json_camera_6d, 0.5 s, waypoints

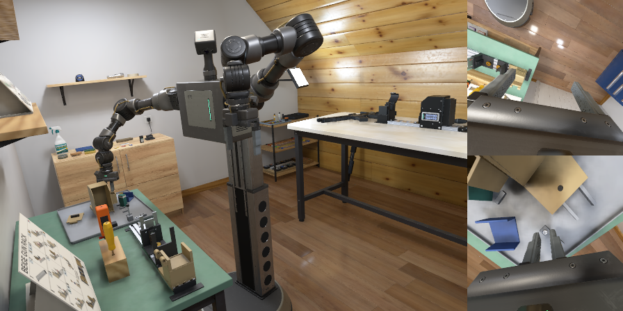R -694 215 1821, 10 99 13, -99 10 -1, 19. L 28 -22 983, 9 96 27, 66 14 -74, 110. Base. Camera 1527, -9 -96 -27
{"right": {"position": [-0.694, 0.215, 1.821], "rotation": [0.023, 0.131, -0.991, -0.995, 0.102, -0.010], "gripper": 0.019}, "left": {"position": [0.028, -0.022, 0.983], "rotation": [0.743, -0.246, 0.622, 0.663, 0.142, -0.735], "gripper": 0.110}, "base": [0.000, 0.000, 0.000]}

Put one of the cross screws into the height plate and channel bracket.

{"right": {"position": [-0.693, 0.231, 1.825], "rotation": [0.024, 0.131, -0.991, -0.995, 0.100, -0.011], "gripper": 0.019}, "left": {"position": [0.028, -0.022, 0.983], "rotation": [0.743, -0.246, 0.622, 0.663, 0.142, -0.735], "gripper": 0.110}, "base": [0.000, 0.000, 0.000]}
